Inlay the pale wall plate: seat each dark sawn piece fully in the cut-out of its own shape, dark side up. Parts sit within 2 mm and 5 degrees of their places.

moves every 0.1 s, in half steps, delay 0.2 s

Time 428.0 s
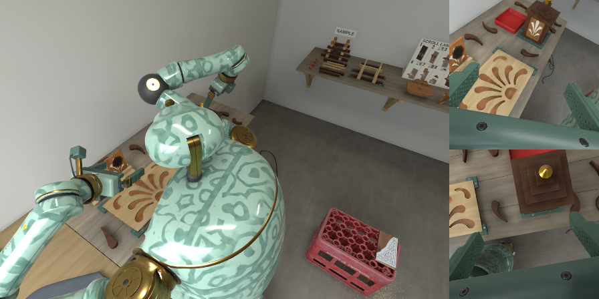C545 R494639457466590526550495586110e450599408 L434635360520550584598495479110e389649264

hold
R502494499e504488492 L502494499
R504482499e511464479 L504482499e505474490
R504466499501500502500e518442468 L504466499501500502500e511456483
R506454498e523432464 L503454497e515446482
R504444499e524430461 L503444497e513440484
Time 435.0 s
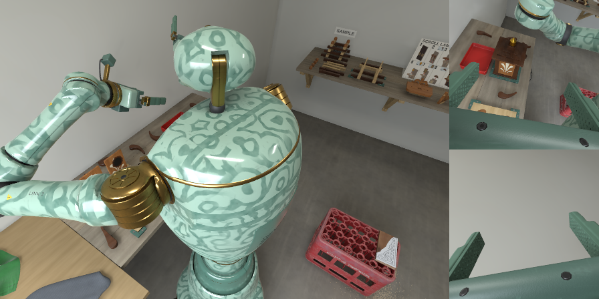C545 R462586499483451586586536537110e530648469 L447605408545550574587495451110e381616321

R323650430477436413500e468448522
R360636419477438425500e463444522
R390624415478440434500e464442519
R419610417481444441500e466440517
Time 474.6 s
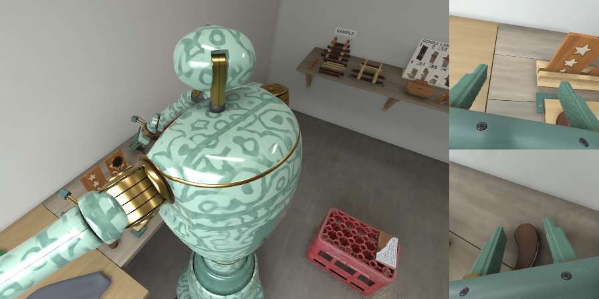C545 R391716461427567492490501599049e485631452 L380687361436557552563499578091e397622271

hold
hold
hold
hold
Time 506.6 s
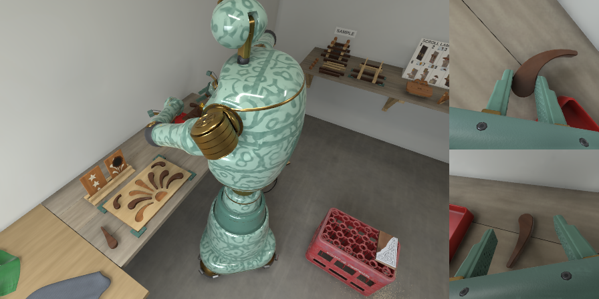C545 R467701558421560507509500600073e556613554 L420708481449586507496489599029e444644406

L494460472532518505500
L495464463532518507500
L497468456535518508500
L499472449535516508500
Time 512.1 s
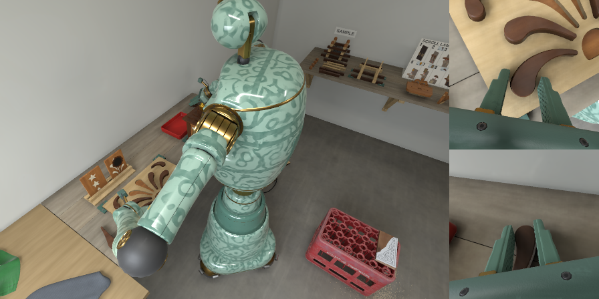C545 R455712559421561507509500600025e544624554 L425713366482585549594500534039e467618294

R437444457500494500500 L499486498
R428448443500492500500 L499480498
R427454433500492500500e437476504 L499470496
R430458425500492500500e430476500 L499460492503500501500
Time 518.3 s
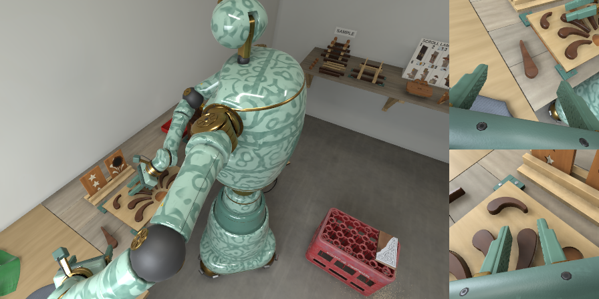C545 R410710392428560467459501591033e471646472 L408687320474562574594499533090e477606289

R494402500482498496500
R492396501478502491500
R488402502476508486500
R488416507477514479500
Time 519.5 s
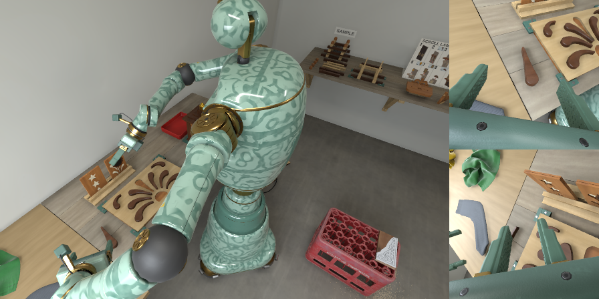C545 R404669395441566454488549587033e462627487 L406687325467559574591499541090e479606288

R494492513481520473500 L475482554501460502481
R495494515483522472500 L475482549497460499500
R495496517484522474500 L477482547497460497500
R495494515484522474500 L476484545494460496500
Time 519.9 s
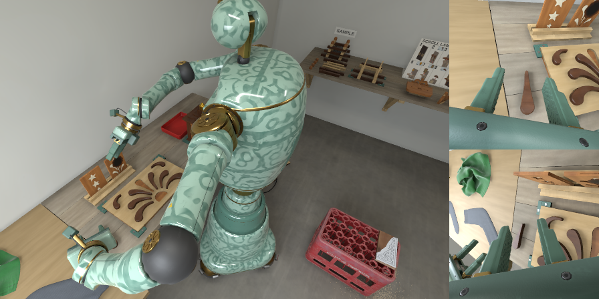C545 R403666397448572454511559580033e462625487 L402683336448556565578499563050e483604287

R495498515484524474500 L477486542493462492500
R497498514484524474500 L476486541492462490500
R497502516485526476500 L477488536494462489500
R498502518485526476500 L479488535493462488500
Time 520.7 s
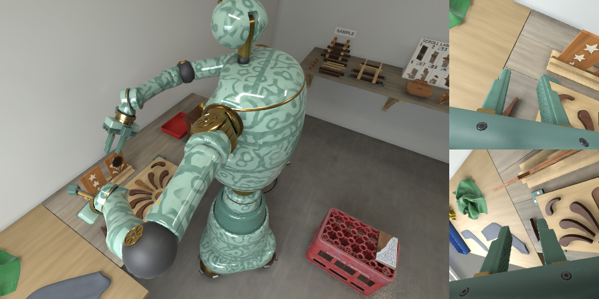C545 R401666404461579453559561553033e462626489 L392678354431568525532498595035e472607290

R496504518490530478500 L485492529495466481500
R499506520492530477500e498490505 L485492529497466480500
R498506518492530477500 L485492529499466479500
R497506520492530479500 L484494527500468477500
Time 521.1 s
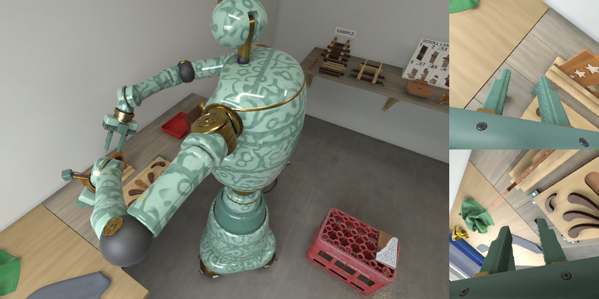C545 R400667408464581454578553533033e463626490 L389676360437578505506498600035e458612297

R497506520492532479500 L486494526502468476500
R497508520494532479500 L489494528504468477500
R497508520496532478500 L489494529506468476500
R497508520497532480500 L487496528508468476500
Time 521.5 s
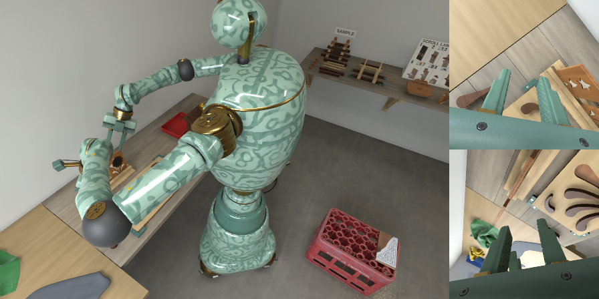C545 R399669412467584457591541511033e462624491 L385675366452587492482499598035e446614307

R497508520499532479500 L487496528509468478500e461490546
R497508520501532478500 L487496528511470477500
R497508520501530478500 L489498528511470477500
R497510520501530478500 L489500528513470478500
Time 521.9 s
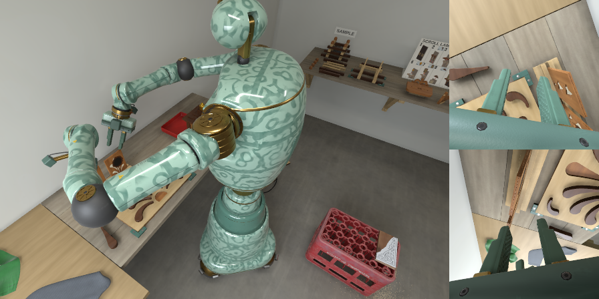C545 R398671416472588462596526488033e462623490 L382674372470595488460499591035e437614317

R497512520503532478500 L487498528516470479500
R497512520504532477500 L487498528518472479500
R496512518505528479500 L488500526518472479500
R497512514506522483500 L488500526518472480500
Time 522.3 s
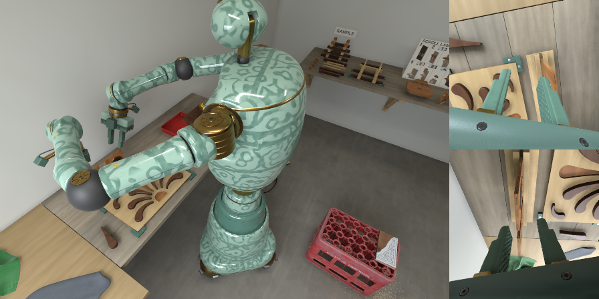C545 R397673420479593469593510466033e461621487 L379674378488599492440499580035e431613325

R497514510506516487500 L486502526521472482500
R498512505504510492500 L486502526521474482500
R501508502502506495500 L487504524520476484500
R501502502 L489506521519478487500
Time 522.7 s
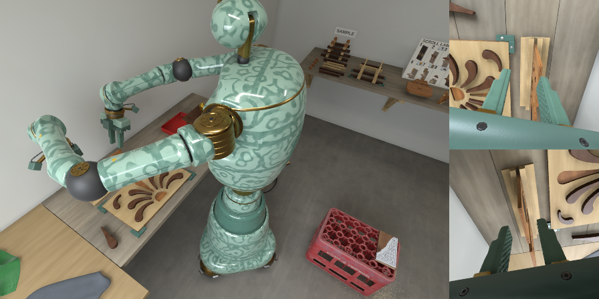C545 R396676424486596476587500451033e460619481 L376674384504600505425499566035e428614331

L491508516516484492500
L495508508509490495500
L497504503504494499500
L499500503502498499500
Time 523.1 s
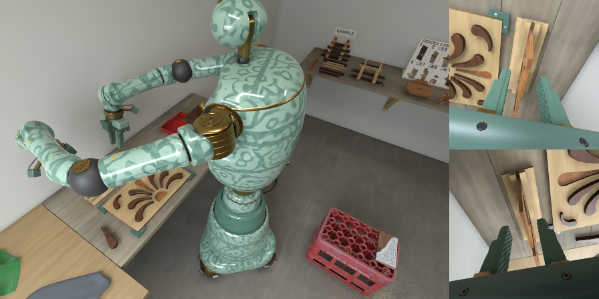C545 R396677424488597477586498448033e460620479 L374675388513597520416500554035e426616335

hold
L502498499
hold
hold
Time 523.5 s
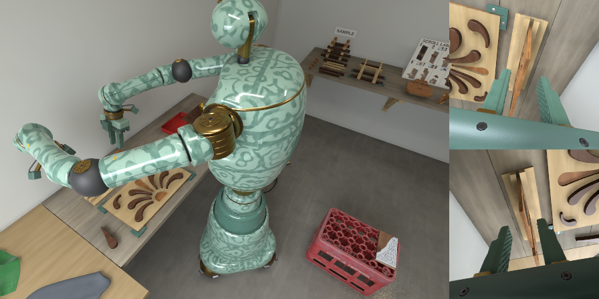C545 R396677424488597477586498448033e460620479 L373676388513597522415500552035e426617336

R499516498500500500490 L500516500500500500489
R497534497 L500534500
R499544496 L500546500
R499544498 L499544498
R502538499 L502538499
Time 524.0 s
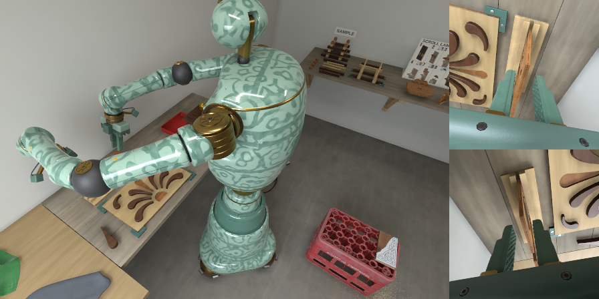C545 R395682423488597477586498449023e461621478 L373681389514597522415500552024e426618336

R502528499 L502528499
R500518500 L503518501
R500510500 L500508500
hold
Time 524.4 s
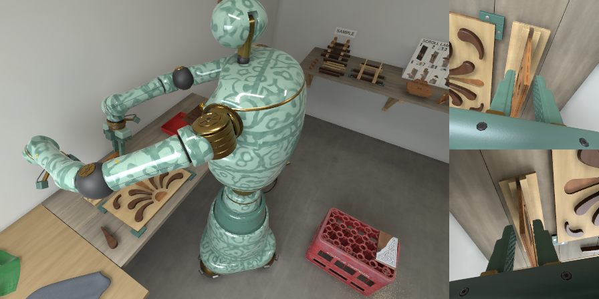C545 R395689423488597477586498448023e462625475 L373688388514597522415500552024e427622338

L502500499
R501498502499500503476 L502500499500500500476
hold
R501500502500500500500
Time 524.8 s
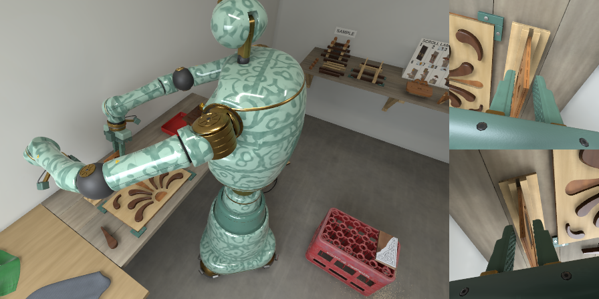C545 R395690423488597477586498448023e462626474 L373689388513597522415500552022e427623338

R502500499
hold
hold
hold
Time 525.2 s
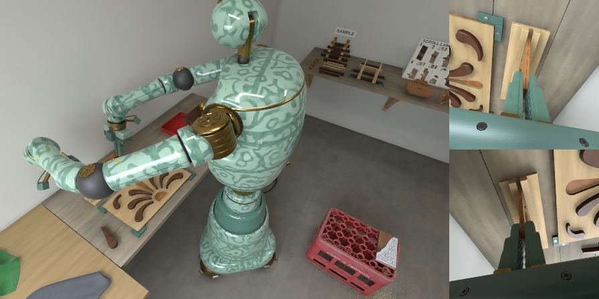C545 R395690423488596477586499448005e462626475 L373689388513597522415500552005e427623338

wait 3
R500498500 L502496499
R500496500 L502494499
R500492500 L501490502
R502488499 L501488502
R503486501 L501486502
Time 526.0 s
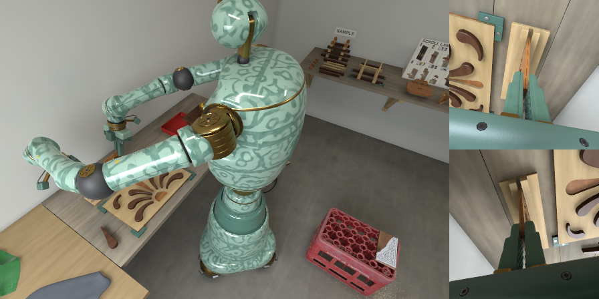C545 R395690423488596477586498448005e462626475 L373689388513597522415500552005e427623338

R501486502 L500486500
R500486500 L500486500
R502486499 L502486499
R502486499 L503488501
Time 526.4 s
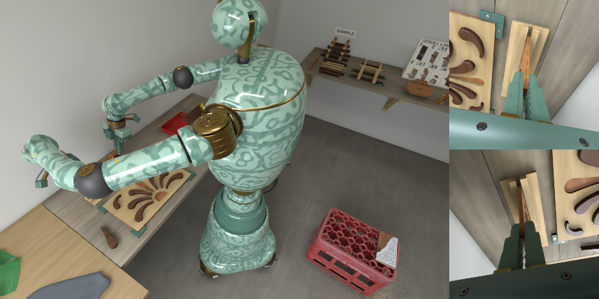C545 R395688423488596477586498448005e461625476 L373686388513597522414500552005e427622338

R502488499 L503488501
R502488499 L501488502
R500490500 L500490500
R500492500 L502492499
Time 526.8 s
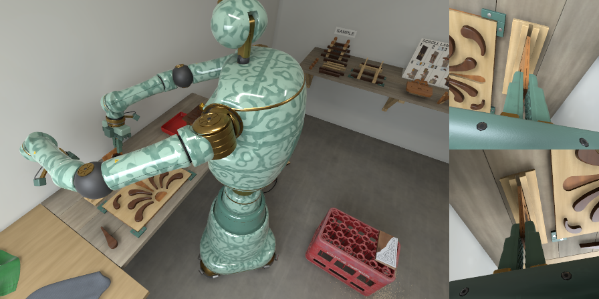C545 R395685423488596477586498448005e461624477 L373684389513597522415500552005e427621337

hold
hold
hold
R503490501 L501490502
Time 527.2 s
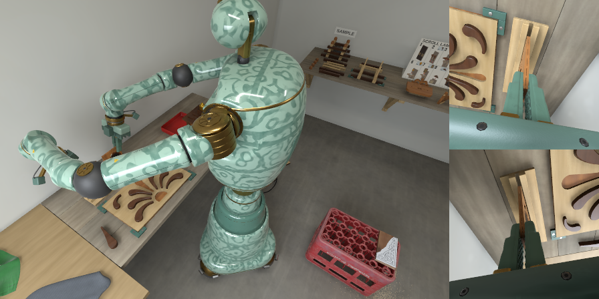C545 R395684423488596477586498448005e461623477 L373682388514597522415500552005e427620337

R503480503e496484512 L503478501e498482494
R506470504 L508470504
R509466507500498500500 L512466504
R516460509 L516462509500498500500
R521456516500498500500 L522458513
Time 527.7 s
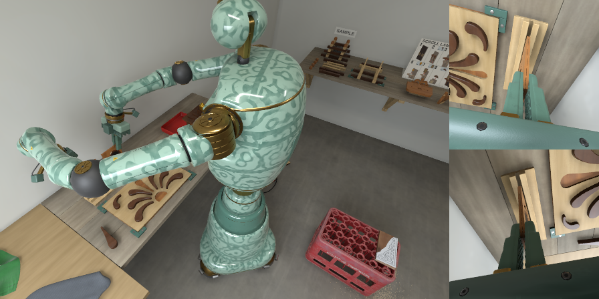C545 R396680424487596477586499448005e460621479 L374679389513597522414500552005e426617336

R527454522500496500500 L532454518500496500500
R535452526499494498500 L541450524500496500500
R543448531499494498500 L548446527499496498500
R550446537500494500500 L557446533499494498500
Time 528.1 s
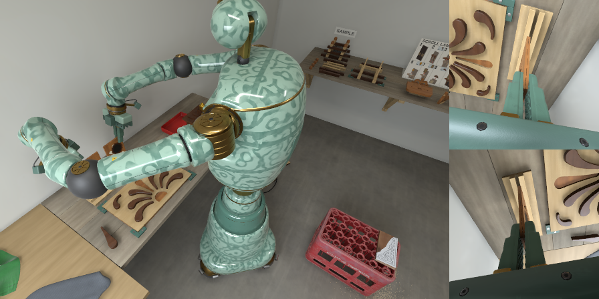C545 R400671427487596477587499450005e460617488 L378670391512597522414499550005e427613332

R558446543500494500500 L564446536500494500500
R563446545499494498500 L572444540502494499500
R570448547501492497500 L579444541502492499500
R573448548501492497500 L583448542501492497500
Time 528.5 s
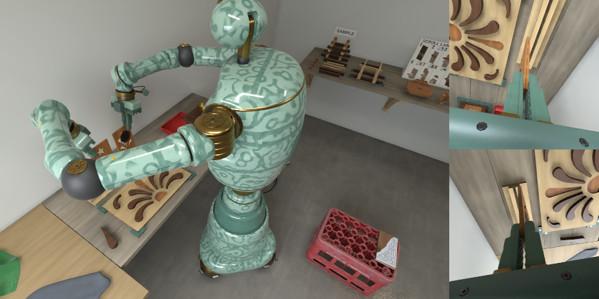C545 R409660434488596476589500454005e463611502 L390660398511597522412499547005e429608328

R577450548499492498500 L588452542499492498500
R579454548499492498500 L588454542499492498500
R579458546501490497500 L589456540502492499500
R579462541501492497500 L588458536502494499500
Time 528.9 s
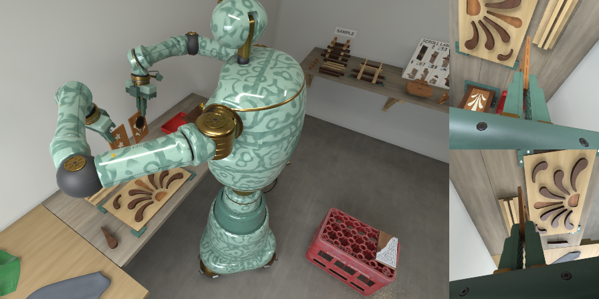C545 R424650444489596475591500459005e469605518 L407649406510597523409499541005e430602326

R577466536499492498500 L584464531499494498500
R574468533499494498500 L581468530499494498500e495462517
R570474528499494498500 L575474526
R563478522 L568478518502496499500
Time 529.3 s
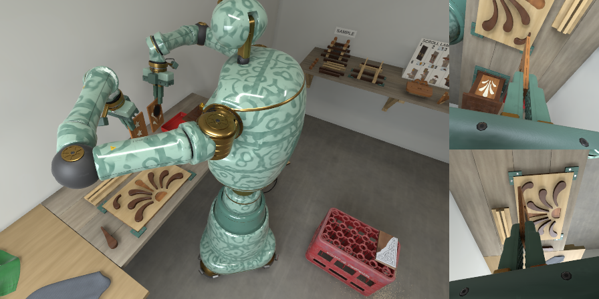C545 R441641453491596475593500464005e478599530 L425641413508597524407499536005e429596328

R556482514502496499500 L561482510
R550486507502496499500 L553486506499498498500
R541492502 L546490502499498498500
R534494500 L539494501
